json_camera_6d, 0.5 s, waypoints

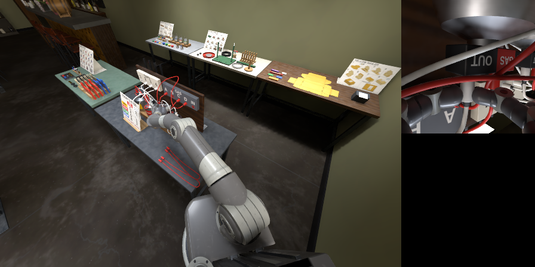R -325 -245 1141, -4 -59 80, -100 3 -3, 9, tips 0 -18 158, 30 95 176, 0 14 160, -30 94 176. Base. Camera 1730, 0 -64 -77
{"arm": {"position": [-0.325, -0.245, 1.141], "rotation": [0.007, 0.805, 0.593, -0.999, 0.028, -0.025], "gripper": 0.009, "thumb": [0.000, -0.018, 0.158], "index": [0.030, 0.095, 0.176], "middle": [0.000, 0.014, 0.160], "ring": [-0.030, 0.094, 0.176]}, "base": [0.000, 0.000, 0.000]}

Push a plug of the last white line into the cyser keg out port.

{"arm": {"position": [-0.325, -0.234, 1.152], "rotation": [0.001, 0.804, 0.595, -0.999, 0.022, -0.028], "gripper": 0.000, "thumb": [0.000, -0.004, 0.149], "index": [0.030, 0.095, 0.176], "middle": [0.000, -0.010, 0.145], "ring": [-0.030, 0.094, 0.176]}, "base": [0.000, 0.000, 0.000]}
